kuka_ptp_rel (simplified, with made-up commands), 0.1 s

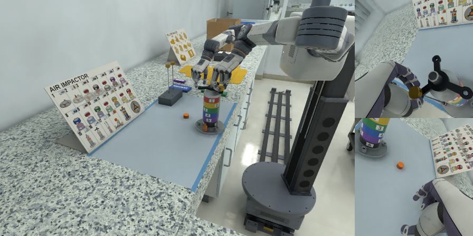R joints 76 48 -88 107 70 -48 15, 540 -111 113, 0 0 -100, 66 75 0, 37, tips 15 11 125, 15 82 125, 6 44 74, -10 40 66, -21 39 60. L joints 115 52 -113 132 65 -90 110, 468 224 228, 0 0 -100, -86 -51 0, 20, tips 16 -30 124, 24 -65 125, 6 -66 125, -10 -40 63, -21 -39 57. Torso joints 699. Base. Camera 594 1094 567, 6 -87 -49, -100 -6 0

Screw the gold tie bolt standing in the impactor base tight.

R: PTP_REL {A1 -0.02, A2 0.01, A3 0.00, A4 -0.17, A5 0.19, A6 0.08, A7 -0.23}
R: GRIP(36.7)
L: PTP_REL {A1 0.09, A2 4.66, A3 0.05, A4 0.03, A5 0.30, A6 8.04, A7 -13.83}
L: GRIP(5.1)
L: SET_thumb({thumb_x 0.1, thumb_y -1.5, thumb_z -0.2})
L: SET_middle({middle_x 0.1, middle_y 1.7, middle_z 0.5})
L: SET_ring({ring_x 0.0, ring_y 0.1, ring_z -2.3})
L: SET_little({little_x 0.0, little_y -1.1, little_z -1.2})
